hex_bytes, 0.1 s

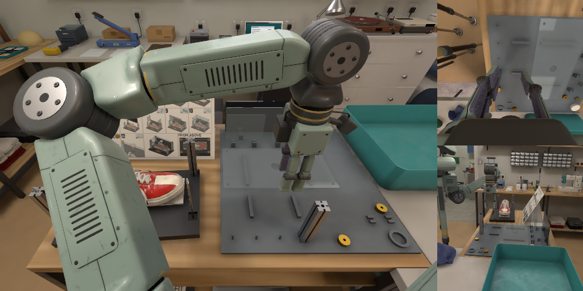R 147 332 287, 0 100 0, -2 0 100, 44. Base. Head -29 41. Camera 535, 0 66 75, 100 0 0

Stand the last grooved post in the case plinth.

72576980D7F980980DA2C800800800800800
